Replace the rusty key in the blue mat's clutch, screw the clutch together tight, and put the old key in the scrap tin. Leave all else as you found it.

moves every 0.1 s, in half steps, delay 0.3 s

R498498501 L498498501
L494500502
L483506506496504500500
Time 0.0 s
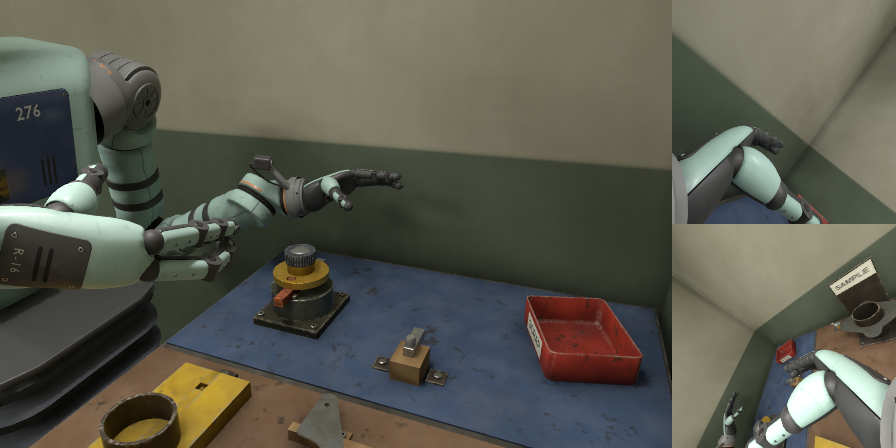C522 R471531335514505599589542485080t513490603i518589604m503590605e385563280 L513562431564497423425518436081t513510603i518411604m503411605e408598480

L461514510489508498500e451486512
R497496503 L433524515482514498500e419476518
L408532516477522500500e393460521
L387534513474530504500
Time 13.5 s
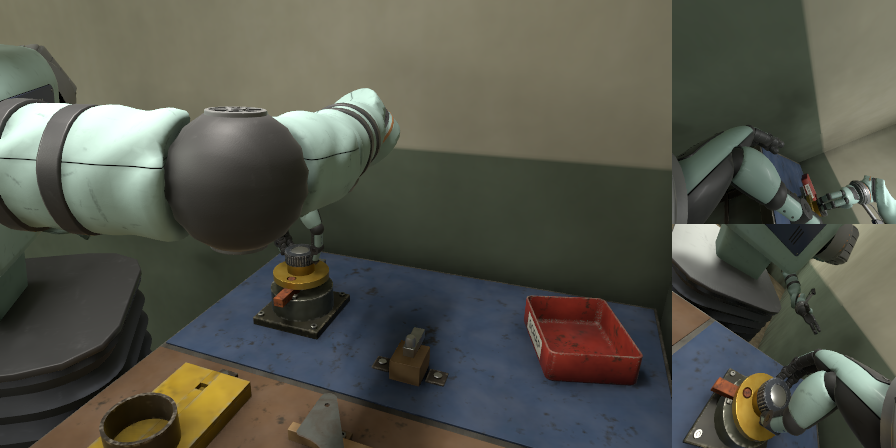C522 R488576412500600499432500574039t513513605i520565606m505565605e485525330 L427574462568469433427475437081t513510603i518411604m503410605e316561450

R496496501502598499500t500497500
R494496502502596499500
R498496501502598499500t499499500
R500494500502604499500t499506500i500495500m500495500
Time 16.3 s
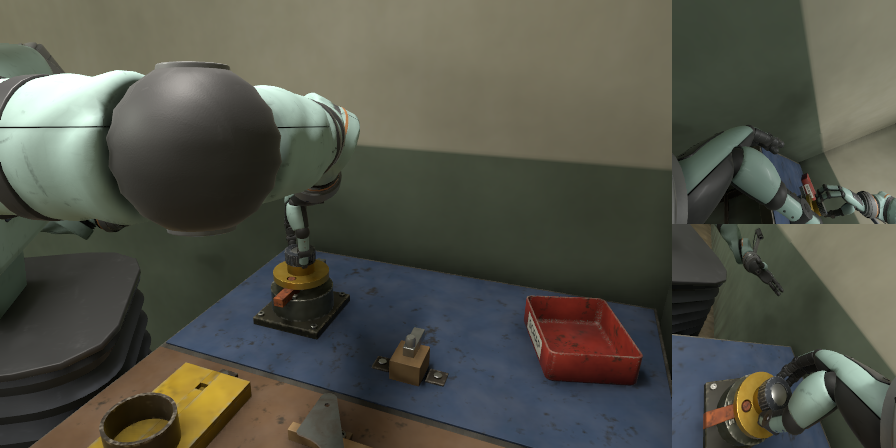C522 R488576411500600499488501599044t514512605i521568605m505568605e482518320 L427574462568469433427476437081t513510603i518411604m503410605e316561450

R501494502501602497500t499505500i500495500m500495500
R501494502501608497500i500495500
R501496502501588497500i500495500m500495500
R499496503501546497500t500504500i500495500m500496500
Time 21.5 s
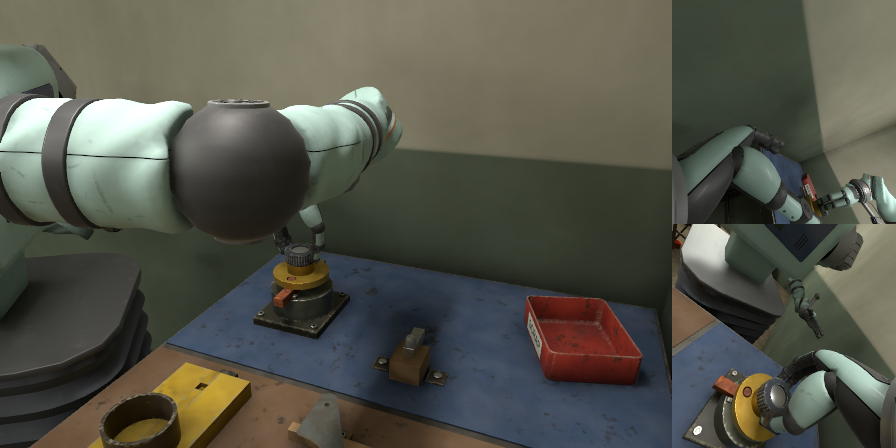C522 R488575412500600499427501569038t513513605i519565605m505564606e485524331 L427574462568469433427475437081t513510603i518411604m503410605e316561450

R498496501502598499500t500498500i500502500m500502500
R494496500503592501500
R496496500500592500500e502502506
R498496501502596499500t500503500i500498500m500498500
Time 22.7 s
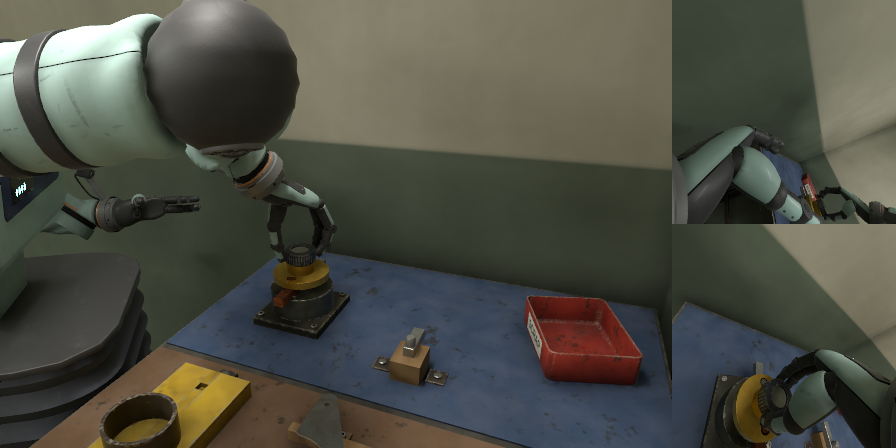C522 R488575412500600500587500548038t512513605i520564605m505564606e484510331 L427574462568469433427475437081t513510603i518411604m503410605e316561451

R499498498500400500500t500521495i499488498m500488497
R500496500502404499500e498524490
R500496500503402501500
R500496500501396502500t499519495i499490498m501489497
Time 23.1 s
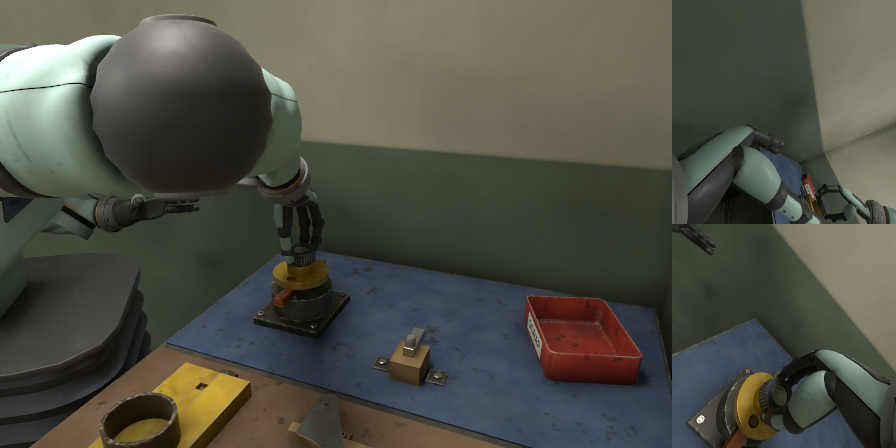C522 R488576412500600498532502595034t514517604i520564605m504564605e481512320 L427574462568469433427476437081t513510603i518411604m503410605e316561451

R500496500501390502500t498516496i499491498m501490497
R498498501501388502500t498514497i499492499m501491498
R498496501501408502500t499508499i499495500m500495499
R497496499501448502500t501501500i500499500m500499500
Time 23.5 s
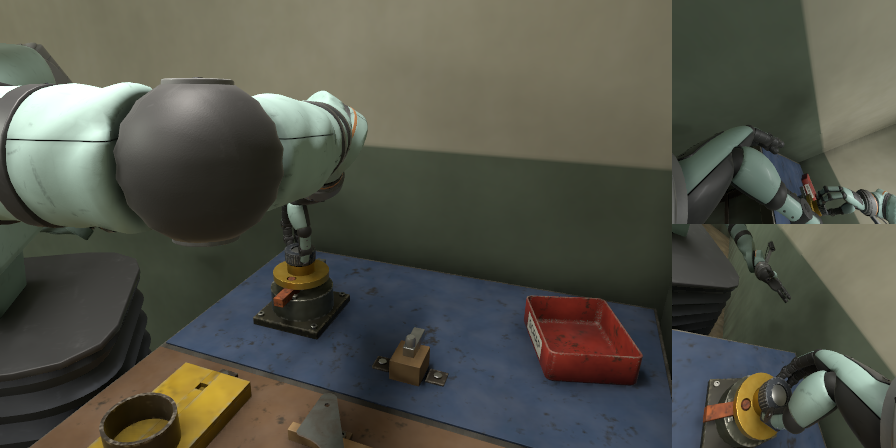C522 R488576412501600499458501591034t514517604i521564605m505564605e482520321 L427574462568469433427476437081t513510603i518411604m503410605e316561451

R497496499500502500500t501500500i500501500m499500500
R497496499500560500500t500499500i500502500m500501500
R497498497500596500500t500499500i500502500m500502500
R497498497500608500500t501498500i500503500m500503500
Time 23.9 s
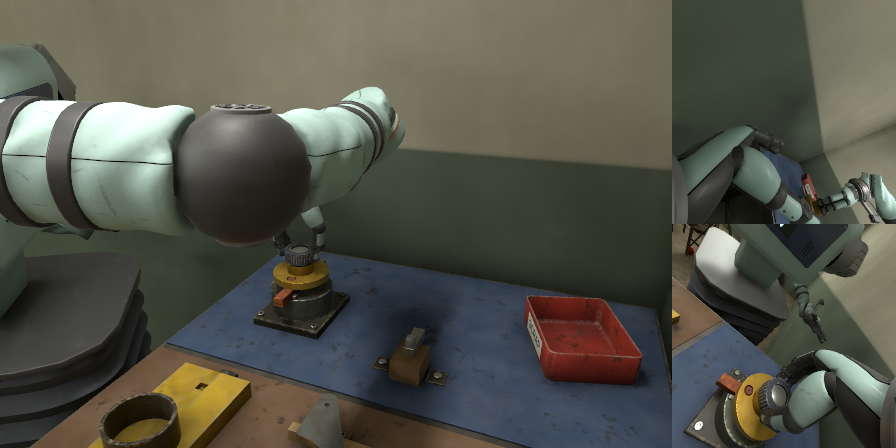C522 R488575412500600500418500558036t514515605i521565606m505564606e485525333 L427574462568469433427475437081t513510603i518411604m503410605e316561450

R497496499499608498500t500495500i500504500m500505500
R498496501500602500500t499496500i499503500
R496496501503598501500i499501500m500501500
R496496501502598499500
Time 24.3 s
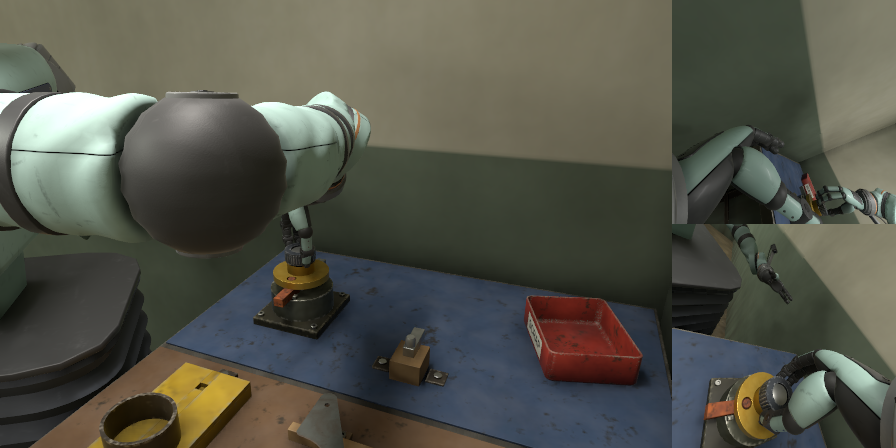C522 R488576411500600499475501597041t514513605i521567606m505567606e483521321 L427574462568469433427476437081t513510603i518411604m503410605e316561450

R498494501502600499500t499503500i500498500m500497500
R501494502502604499500t500505500i500496500m500495500
R501494502501604497500t500505500i500495500m500495500e518478577
R501496502499572496500t500505500i500495500m501494500
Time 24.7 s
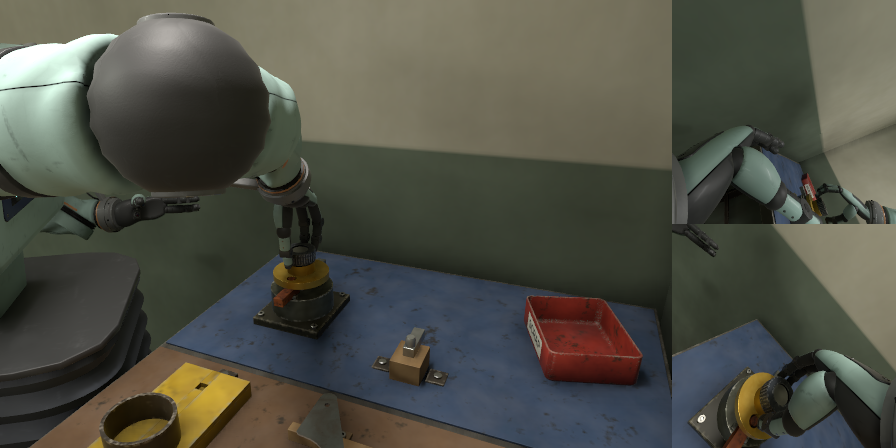C522 R487576412499600499548501588046t513510605i520569606m505569606e481512319 L427574462568469433427476437081t513510603i518411604m503410605e316561451

R501496502499526498500t500500499i500499500m500499500
R499496498500468500500t501508499i499497500m500496499
R499498496498418501500t502517497i499493499m500493498
R499498496498398501500t502523495i499490498m500490497
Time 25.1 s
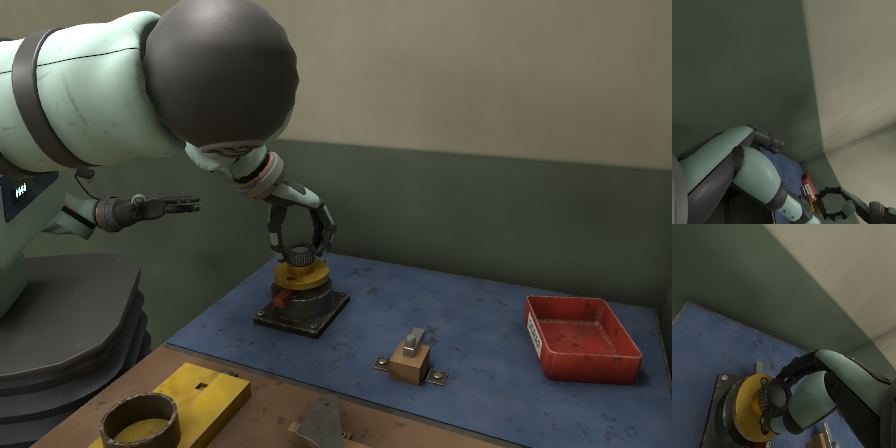C522 R488575412500600500589500545038t512514605i520564606m505564606e484509331 L427574462568469434427475437081t513510603i518411604m503410605e316561450

R499498496500396500500t500521495
R499498498502400499500i499488498m500488497
R502496499502404499500t499518496i499488498e498524490
R502496499502402499500t499517496i499489498m500488497
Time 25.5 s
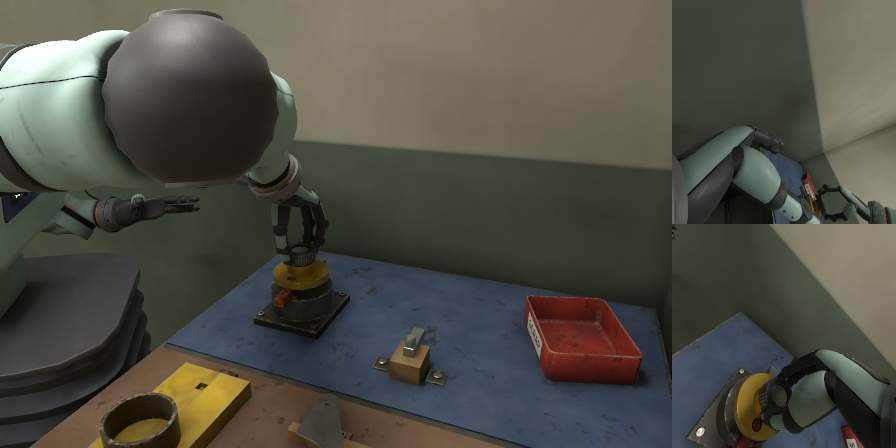C522 R487576412499600498550502587034t515517604i520564606m505564605e482512322 L427574462568469433427476437081t513510603i518411604m503410605e316561451

R500498500501394502500t498516496i499491498m500490497
R500496500501390502500t498514497i499493499m500491498
R500496500503388501500t498512498m500492498
R498496501503408501500t499507499i500496499m500495499
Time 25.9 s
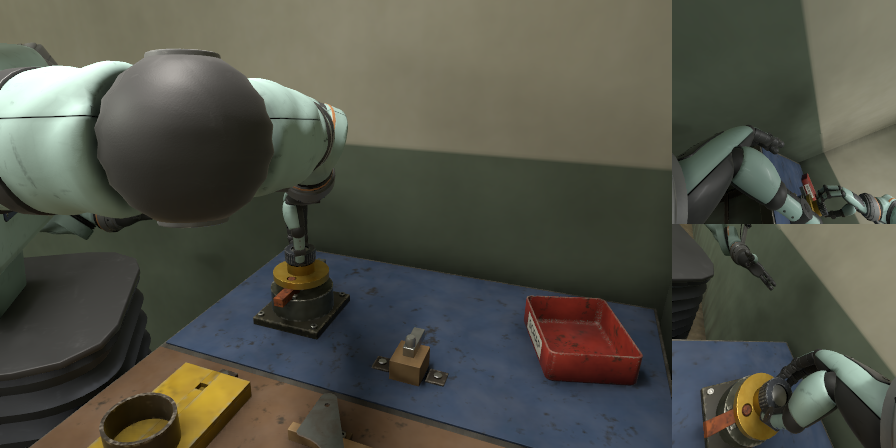C522 R488575412501600499478501597034t515517604i520563606m505564606e482516319 L427574462568469433427476437081t513510603i518411604m503410605e316561451

R498496501501448502500t500501500i500499500m500499500
R498496501500502500500t500499500i500501500m500501500
R497496499500560500500t500499500i500502500m500502500
R499496498500596500500t500499500i500502500m500502500
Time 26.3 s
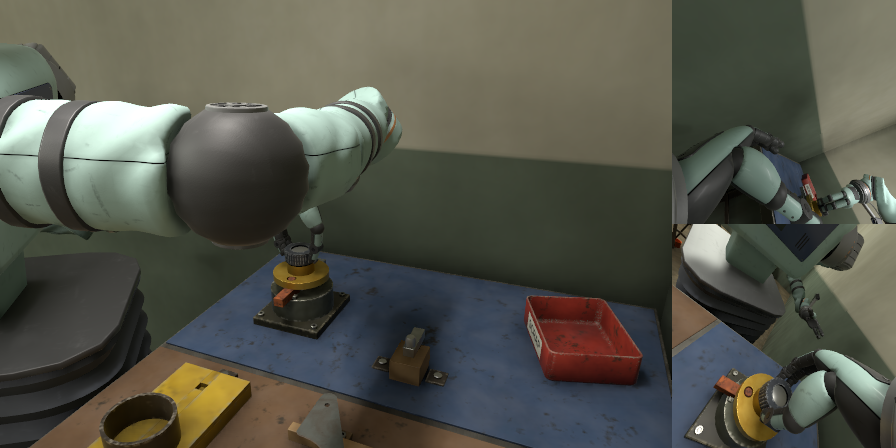C522 R488575412500600500419500559035t514516605i520563605m505564606e485525331 L428574462568469433427475437081t513510603i518411604m503410605e316561450

R499498498500608500500t500498500i500503500m500503500
R497498499500608500500t500495500i499504500m500504500
R497496499500602500500t499496500
R496496501502596499500i499501500m500501500
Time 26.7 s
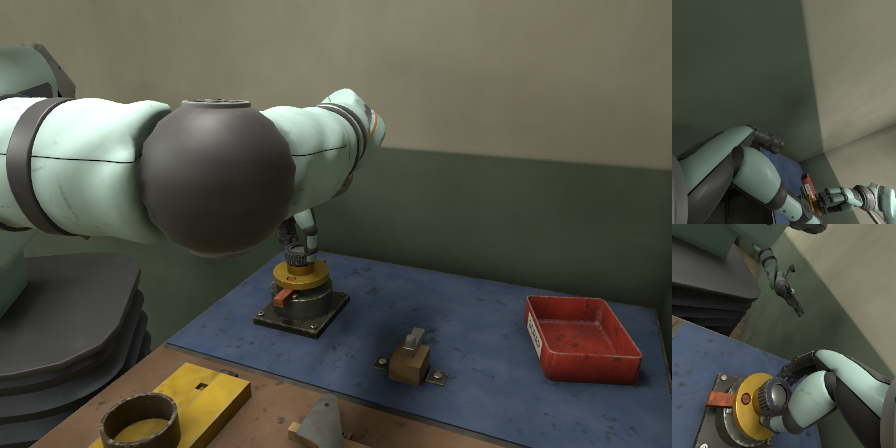C522 R488575412500600499456501590040t514514605i521566606m505566606e484523324 L427574462568469433427476437081t513510603i518411604m503410605e316561450

R496496501502596499500
R498496501502600499500t499503500i500498500m500497500
R501494502502606499500t499505500i500495500m500494500
R501494502501604497500e518478577
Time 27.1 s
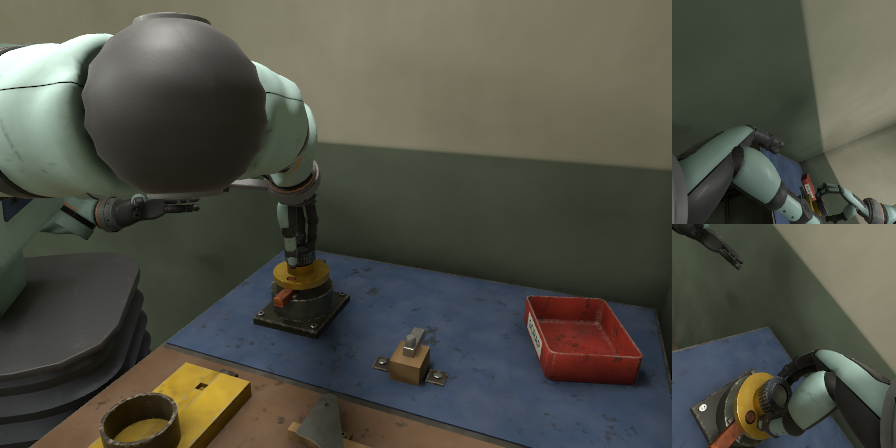C522 R487576412500600499530501595047t513510605i520569606m505569606e481512319 L427574462568469433427476437081t513510603i518411604m503410605e316561450

R501496502499570498500t500505500i500495500m500494500
R500496500499532498500t500501500i500499500m500498499
Rt502509498i500496499m500496498
Rt503518496i499493498m500493497
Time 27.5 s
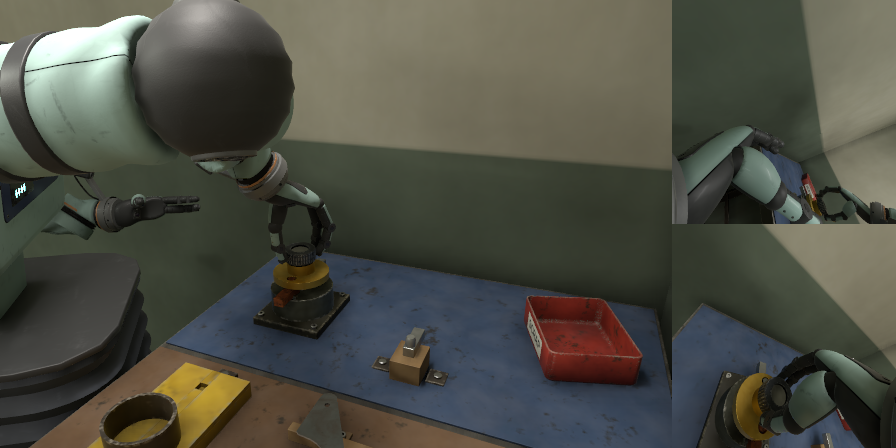C522 R488575412500600501586500550038t512514605i520565606m505565606e484510328 L427574462568469433427476437081t513510603i518411604m503410605e316561450

Rt503523494i499490498m499490497
R498496501t503521495
R498496501500496500500t503522495i499489498m499489497
R498496501500460500500m500489497
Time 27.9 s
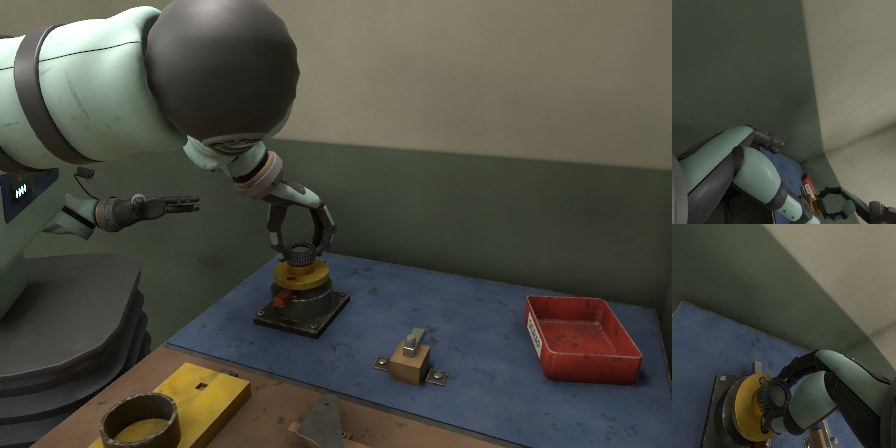C522 R488575412500600500590500543035t512515604i520563605m506563605e484508332 L427574462568469433427476437081t513510603i518411604m503410605e316561451

R498496501498416501500t503521495m500490497
R497498499500398500500t503520496i499491499m501491498
R496498500500398500500t502517496i500492499m501492498
R496498500500402500500t501516497m500493499
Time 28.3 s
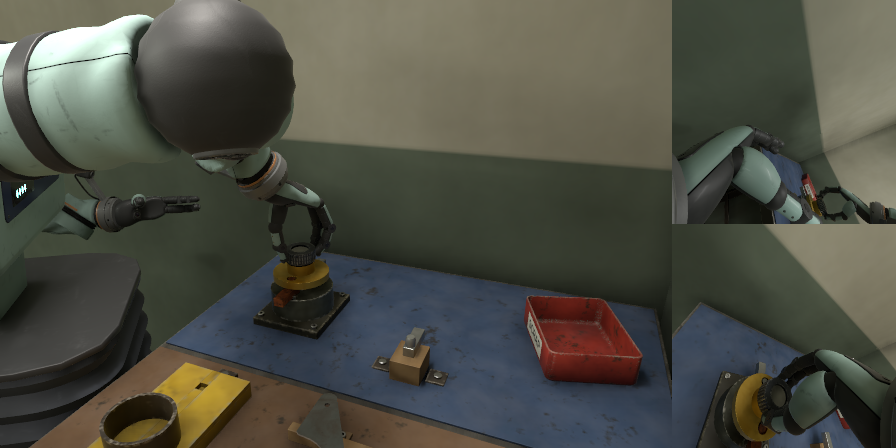C522 R488575412499600499579501561034t512515604i520563605m505562605e484510329 L427574462568469433427475437081t513510603i518411604m503410605e316561451

R498498501500406500500t500514497e499520492
R498498501500406500500t500513497
R497498499501398502500t500513498i499492499m500493498
R497498499501390502500t500512498i499493499
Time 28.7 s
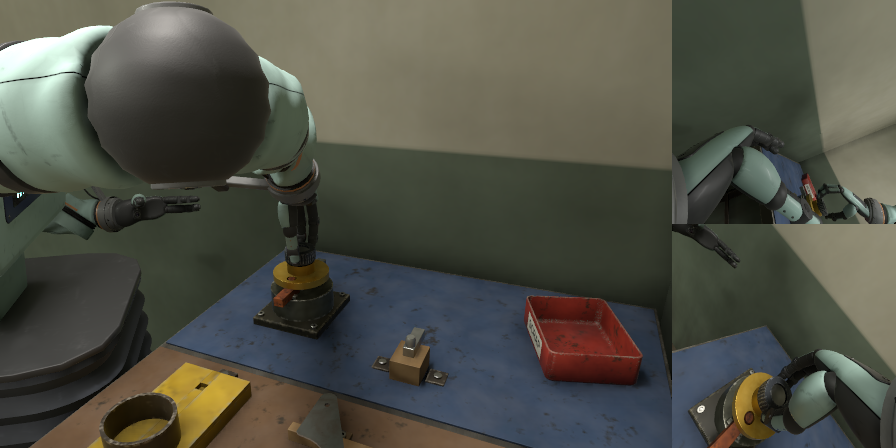C522 R488575412500600499515501599035t513516604i520564605m505563605e481511319 L428574462568469433427476437081t513510603i518411604m503410605e316561450

R496498500503388501500
R496496500502404499500t500507499i500495499m500496499
R497496497500446500500t500501500i500499500m500499500
R497496497499498498500t500499500i500501500m500501500
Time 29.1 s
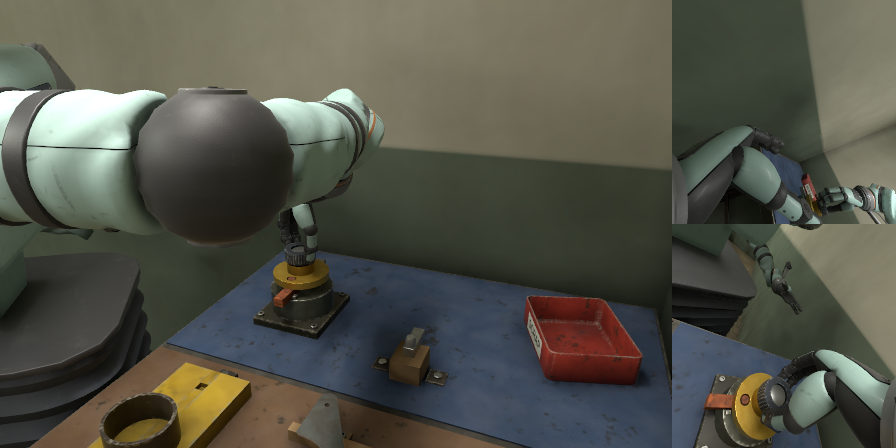C522 R488575412500600499441500581035t513516605i520564605m505563605e483521324 L427574462568469434427475437081t513510603i518411604m503410605e316561450

R497496497499554498500t500499500i500502500m500502500
R499498496497594499500t500499500i500502500m500502500
R499498496500610500500t501498500i500503500m500503500
R499498498502610499500t500496500i500504500m500504500
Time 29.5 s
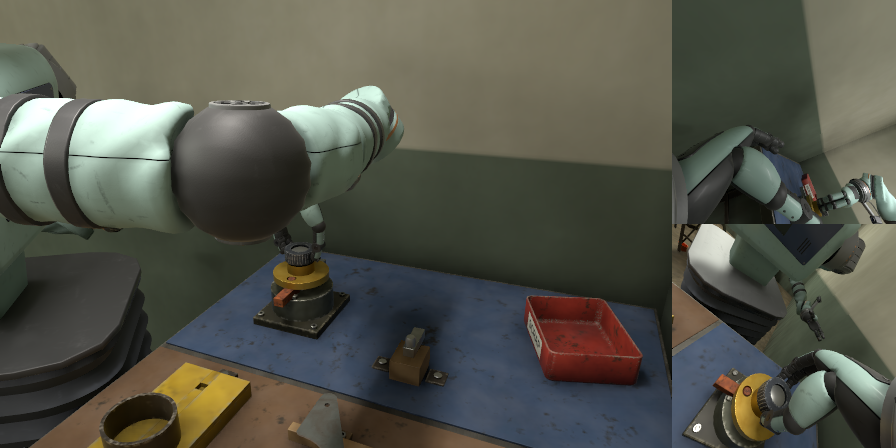C522 R488575412500600500424500565038t512514605i520565606m505564606e485525332 L427574462568469433427475437081t513510603i518411604m503410605e316561450

R498496501502602499500m500504500
R496496501500596500500t500498500
R494496500500596500500i500499500m501500500
R496496501502596499500t500502500i500499500m501498500
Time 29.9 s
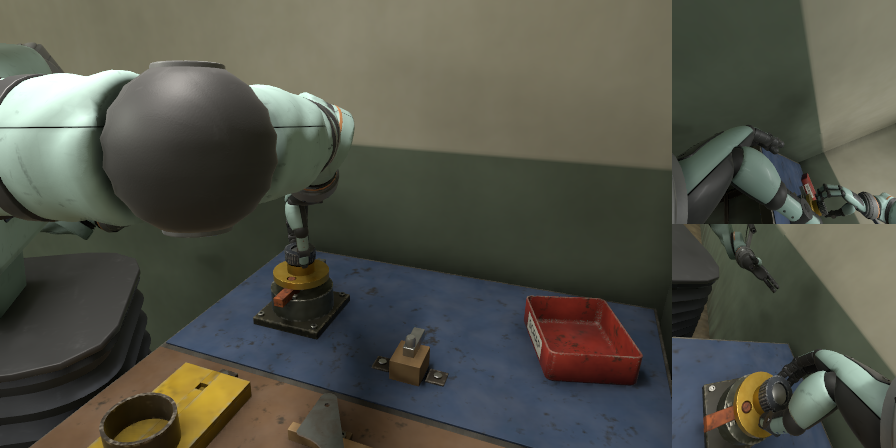C522 R488575411500600499493501600044t513511605i520569606m505568606e482518319 L427574462568469433427476437081t513510603i518411604m503410605e316561450

R499494503504600499500t500505500i500495500m501494500
R501494502501606497500i500495500e517480575
R500494500501580497500t500505500i500495500m500494500
R498496501499536498500t500501500i500498500m500498500
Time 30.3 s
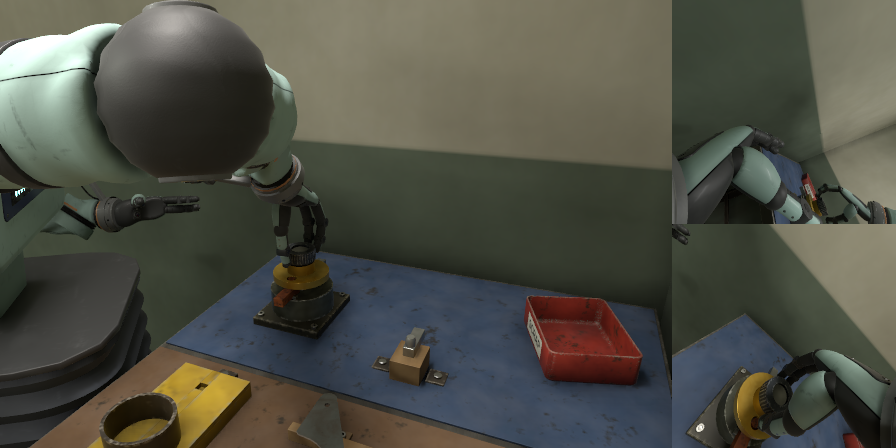C522 R488575412499600499561501579045t512511605i520569605m506568606e482511321 L427574462568469433427476437081t513510603i518411604m503410605e316561451

R498498501498480501500t501507499i500497500m499497499
R497498499498426501500t502515497i499494499m499493498
R499498496500400500500t503523494i499490498m500490496
R499498496500396500500t501521495
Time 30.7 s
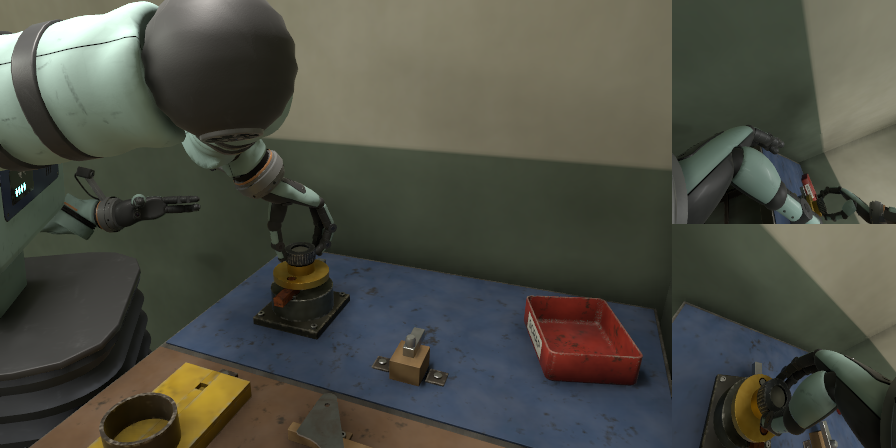C522 R488575412500600500588500547038t511513605i520564606m506564606e484508332 L427574462568469433427475437081t513510603i518411604m503410605e316561451

R499498498501400502500t500521495i499488498m500488497
R500496500501406502500t500519496e498512488
R500496500502408499500e506546498
R500498500503400501500t500518496i499489498m500489497
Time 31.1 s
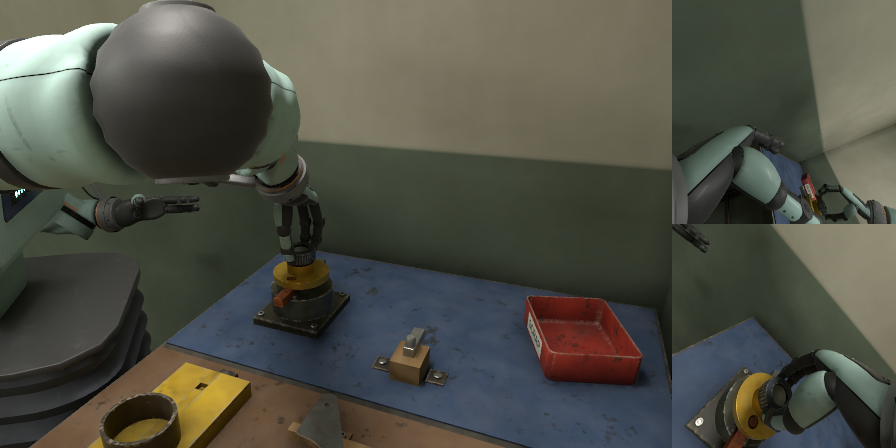C522 R488575412500600498535502594034t513517604i520564605m505564605e481511320 L428574462568469433427476437081t513510603i518411604m503410605e316561451

R499496498501392502500t499516496i499492498m500491497
R497496499501390502500t498514497i499493499m500492498
R497496499501398502500t499509498i499495499m500495498
R497496499501436502500t500502500i500498500m500498500
